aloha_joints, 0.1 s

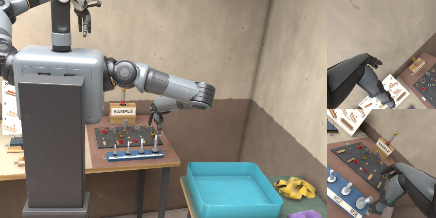R joints -25 80 -11 120 49 -30 22, 441 -395 138, 0 0 -100, 96 27 0, 62, tips 17 -6 122, 29 102 124, 6 43 74, -13 40 67. L joints 108 43 -68 72 -101 87 -128, 610 -21 575, 0 0 -100, -100 0 0, 96, tips 17 13 122, 29 -106 123, 6 -107 125, -18 -107 121. Torso joints 844. Camera -1084 -203 875, 92 -13 -38, -11 -99 9
[1.890, 0.753, -1.187, 1.253, -1.761, 1.520, -2.233, 1.00, 0.017, 0.013, 0.122, 0.029, -0.106, 0.123, 0.006, -0.107, 0.125, -0.018, -0.107, 0.121, -0.428, 1.391, -0.197, 2.097, 0.860, -0.517, 0.380, 0.65, 0.017, -0.006, 0.122, 0.029, 0.102, 0.124, 0.006, 0.043, 0.074, -0.013, 0.040, 0.067, 0.844]

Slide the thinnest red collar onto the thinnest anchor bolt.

[1.890, 0.753, -1.187, 1.253, -1.761, 1.520, -2.233, 1.00, 0.017, 0.013, 0.122, 0.029, -0.106, 0.123, 0.006, -0.107, 0.125, -0.018, -0.107, 0.121, -0.428, 1.391, -0.197, 2.098, 0.860, -0.517, 0.380, 0.73, 0.017, -0.012, 0.122, 0.029, 0.105, 0.123, 0.006, 0.043, 0.074, -0.013, 0.040, 0.066, 0.844]
